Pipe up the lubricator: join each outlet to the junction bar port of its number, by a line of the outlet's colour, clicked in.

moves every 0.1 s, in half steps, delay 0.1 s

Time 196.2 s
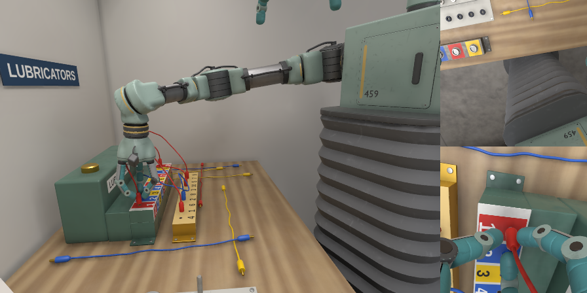C513 R449562402495600501405495530017t500480647i516503645m487502643e503496451 L534464369500600500461500592142t500582647i571459647m429459647e574424314

R504494499499500494500i501505501m497506503
Ri501505501m496508504
Ri501504501m495508504
Rm495507503
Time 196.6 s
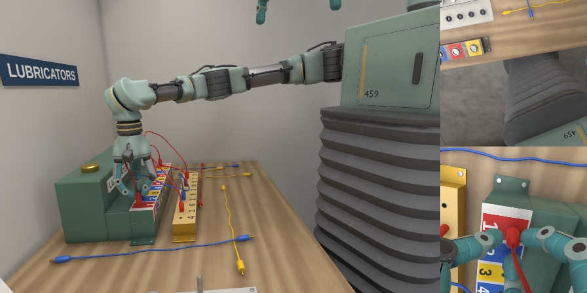C513 R449561402501600500405501530021t500480647i516508646m485508646e503495447 L534464369500600500461500592142t500582647i571459647m429459647e574424314

hold
Rm497503501
Rt500501500i499500500m499500500
Rt500505500i496498500m505495499
R507496503
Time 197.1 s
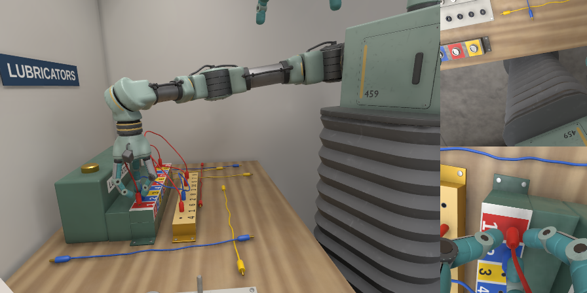C513 R449561402500600500405500530023t500481647i516509647m483512647e503495446 L534464369500600500461500592142t500582647i571459647m429459647e574424314

Rt500505500i496498500m505495499
Rt500505500i496498500m505496500
Rt500505500i496498500m504497500
Rt500505500i496497500m505497500
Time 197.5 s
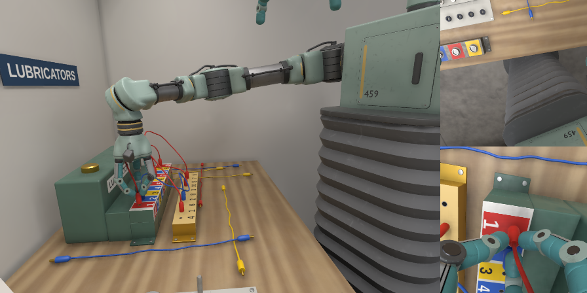C513 R449561403500600500405500530011t500487647i512507647m488507647e503495447 L534464369500600500461500592142t500582647i571459647m429459647e574424314

Rt500501500i499500500m505497500
Rm505497500
Rt500502499i497498499m502499499
R504500501t500508497i491494496m507496495
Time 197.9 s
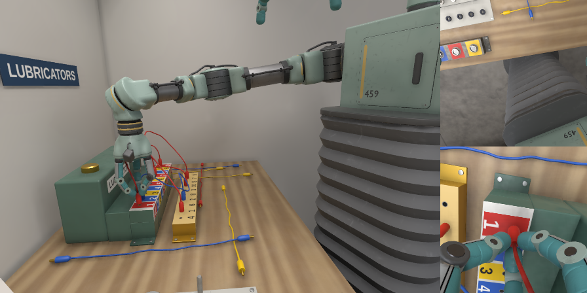C513 R449561402500600500405500530006t500488647i511507647m492504648e503495447 L534464369500600500461500592142t500582647i571459647m429459647e574424314

R506506501i491494495
R506512501
R506520501m507496496
R504528501
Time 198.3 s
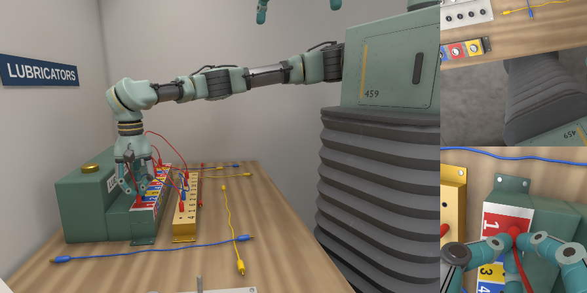C513 R449562402500600500405500530004t500490647i510506647m493504646e503496447 L534464369500600500461500592142t500582647i571459647m429459647e574424314

R504532501
R504536501
hold
R504528501
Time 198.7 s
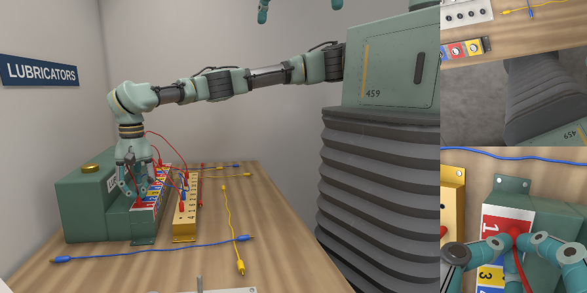C513 R449563402500600499405500530004t500490647i509506646m493504646e504497447 L535464369500600500461500592142t500582647i571459647m429459647e574424314

R504522501
R504510501
R504500501
R504494501
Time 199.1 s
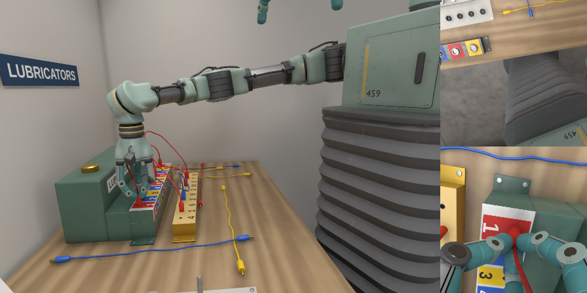C513 R449563402500600500405500530004t500490647i509506646m493504646e504497447 L534464369500600500461500592142t500582647i571459647m429459647e573425314

R504492501
R504492501
hold
hold
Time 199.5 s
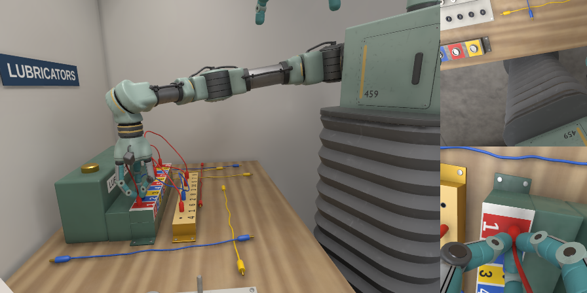C513 R449563403501600500405501530004t500490647i509506646m493504646e503496447 L534464369500600500461500592142t500582647i571459647m429459647e574424314

hold
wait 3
R504492501
hold
hold
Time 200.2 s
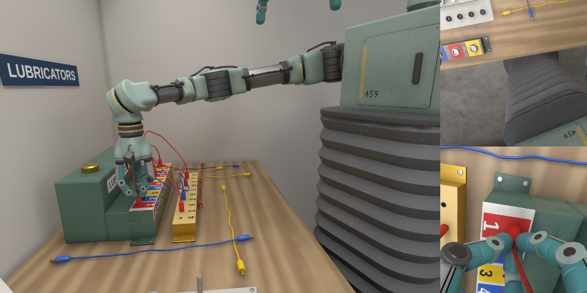C513 R449562403500600500405500530003t500490647i509506646m494504646e503496448 L534464369500600500461500592142t500582647i571459647m429459647e574424314

hold
Rm505497497
Rt500501498i497498498m500500499
Rt500493499i505503499m492505500
Rt500488500i509505500m487507501
R506496499i510506501
Ri507504501m491505501
